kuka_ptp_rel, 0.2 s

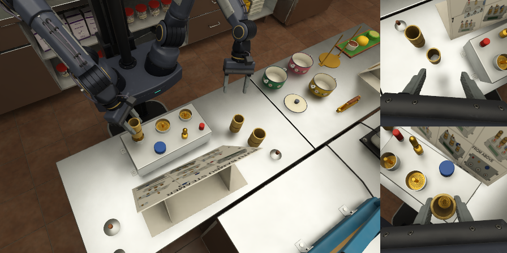R joints -61 7 -52 118 -1 40 147, 416 -140 185, 32 27 -91, 65 -76 0, 41. L joints -7 5 -17 107 1 44 135, 463 274 196, 39 -23 -89, -50 -86 0, 69. Torso joints 507. Base. Camera 861 -230 918, -41 31 -86, 52 85 6

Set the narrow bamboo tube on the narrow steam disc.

R: PTP_REL {A1 1.23, A2 1.05, A3 0.39, A4 0.80, A5 1.56, A6 -1.58, A7 -1.69}
R: GRIP(31.3)
